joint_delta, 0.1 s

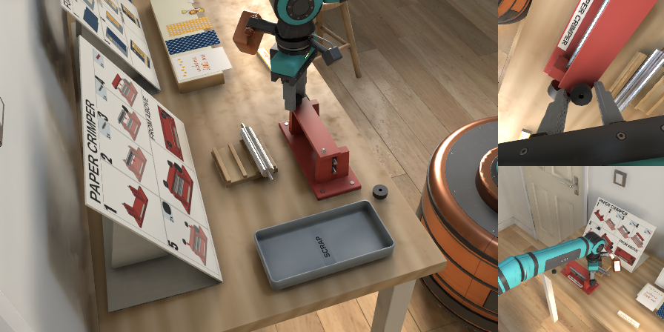R joints 14 5 100 0 74 39, 684 -153 100, 0 0 -100, 80 60 0, 37. Camera 1067 576 765, -24 -65 -72, -91 42 -7

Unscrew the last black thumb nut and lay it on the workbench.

R500500500500500846499
